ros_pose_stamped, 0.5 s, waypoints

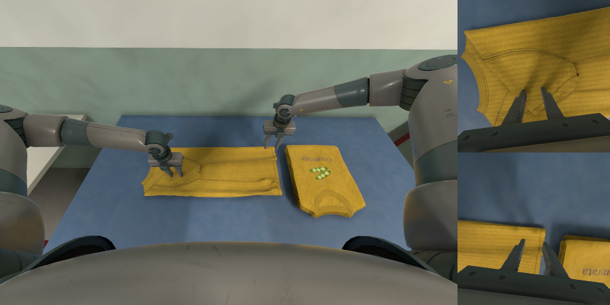R 598 -221 70, 1 0 -100, -5 -100 0, 46. L 458 261 25, 0 -1 -100, 1 -100 1, 39. Base. Head 0 56. Camera 127 1 715, 56 0 -83, 0 -100 0
right_pose: {position: {x: 0.5981, y: -0.2213, z: 0.0700}, orientation: {x: -1.000, y: 0.023, z: -0.004, w: 0.001}}
right_gripper: {position: 0.0461}
left_pose: {position: {x: 0.4582, y: 0.2611, z: 0.0253}, orientation: {x: 1.000, y: 0.003, z: 0.001, w: 0.003}}
left_gripper: {position: 0.0392}
base: {forward: 0.0000, left: 0.0000, turn_left: 0.000}
head: {pan: 0.001, tilt: 0.978}

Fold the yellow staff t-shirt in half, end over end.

right_pose: {position: {x: 0.6016, y: -0.2209, z: 0.0690}, orientation: {x: -1.000, y: 0.002, z: -0.003, w: 0.001}}
left_pose: {position: {x: 0.4484, y: 0.2612, z: 0.0255}, orientation: {x: 1.000, y: 0.003, z: 0.001, w: 0.002}}
head: {pan: 0.003, tilt: 0.978}
